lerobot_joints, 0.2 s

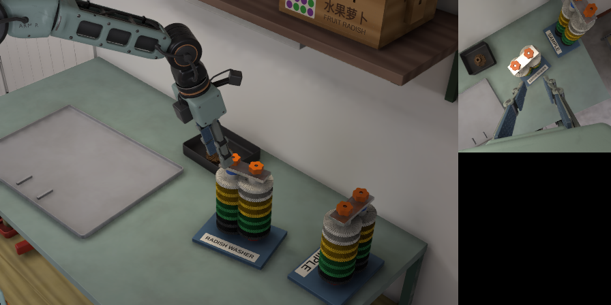R joints 0 24 -19 93 12 48 -11, 594 -145 307, 28 -6 -96, -21 -98 0, 45. Torso joints 424. Base. Camera -165 -939 1116, 57 57 -59, 71 -70 0
{"j1.pos": 0.3, "j2.pos": 24.0, "j3.pos": -19.0, "j4.pos": 92.7, "j5.pos": 11.9, "j6.pos": 48.4, "j7.pos": -11.4, "grip.pos": 33, "t1.pos": 424.1, "forward.pos": 0.0, "left.pos": 0.0, "turn_left.pos": 0.0}

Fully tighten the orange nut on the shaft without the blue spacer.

{"done": true}
